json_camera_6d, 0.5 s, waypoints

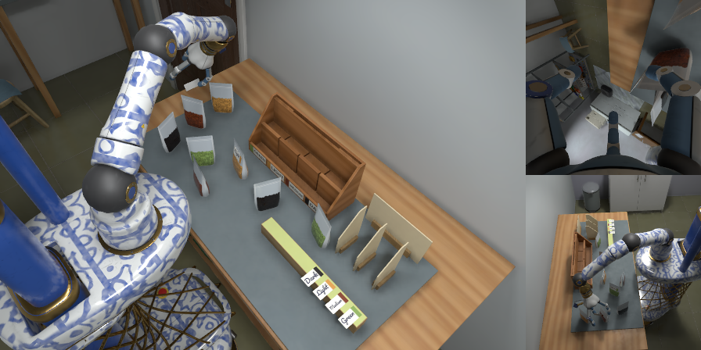R -261 -352 1379, -58 33 75, 14 94 -30, 102, tips 0 -59 147, 51 29 147, -51 30 147. Base. Camera 1078, 0 -61 -79
{"arm": {"position": [-0.261, -0.352, 1.379], "rotation": [0.801, 0.074, 0.594, 0.139, 0.943, -0.304], "gripper": 0.102, "thumb": [0.000, -0.059, 0.147], "index": [0.051, 0.029, 0.147], "middle": [-0.051, 0.030, 0.147]}, "base": [0.000, 0.000, 0.000]}

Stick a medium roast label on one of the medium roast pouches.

{"arm": {"position": [-0.260, -0.320, 1.408], "rotation": [0.727, -0.044, 0.685, 0.237, 0.953, -0.190], "gripper": 0.102, "thumb": [0.000, -0.058, 0.147], "index": [0.052, 0.029, 0.146], "middle": [-0.051, 0.029, 0.147]}, "base": [0.000, 0.000, 0.000]}
